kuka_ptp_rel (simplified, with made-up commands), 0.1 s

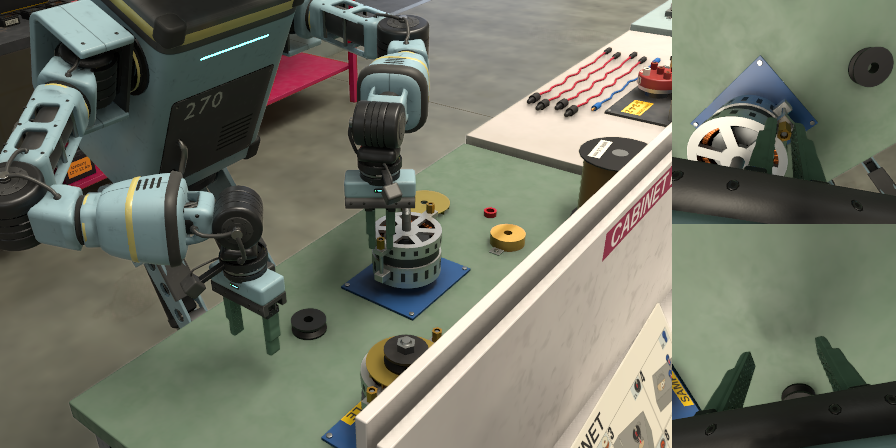R joints 94 56 -78 102 77 -86 -46, 497 -318 62, 0 0 -100, -100 -1 0, 68. L joints 113 -3 -93 63 -91 86 -167, 544 -63 122, 0 0 -100, -80 -60 0, 17. Torso joints 409. Base. Camera 1195 -890 784, -58 64 -51, 76 65 -5

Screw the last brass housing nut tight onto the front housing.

R: PTP_REL {A1 0.00, A2 -0.01, A3 0.00, A4 -0.05, A5 0.01, A6 0.01, A7 -0.04}
L: PTP_REL {A1 0.00, A2 -0.04, A3 0.00, A4 -0.09, A5 0.01, A6 0.01, A7 -0.05}
L: GRIP(25.8)
